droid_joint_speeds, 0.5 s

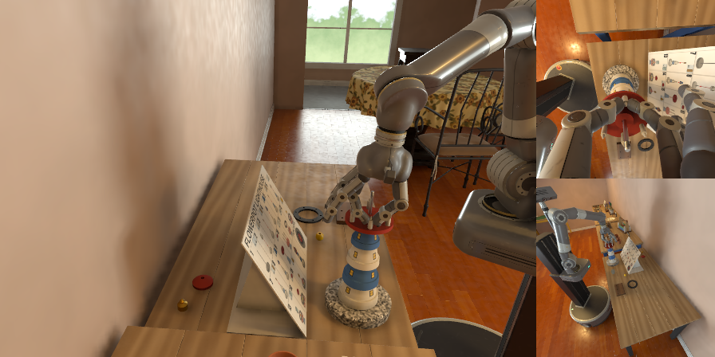R joints -32 8 31 106 -27 75 22, 308 418 299, 6 5 -100, 92 38 7, 3, tips 0 -14 174, 30 95 176, 0 12 177, -30 95 176. Torso joints 645. Base. Camera 72 1185 759, 50 -75 -43, -83 -56 1

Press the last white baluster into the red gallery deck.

[-0.03, 0.04, 0.00, -0.01, -0.06, 0.02, 0.05, 1.00, 0.000, 0.000, 0.000, 0.000, 0.000, 0.000, 0.000, 0.000, 0.000, 0.000, 0.000, 0.000, 0.000, 0.000, 0.000, 0.000]
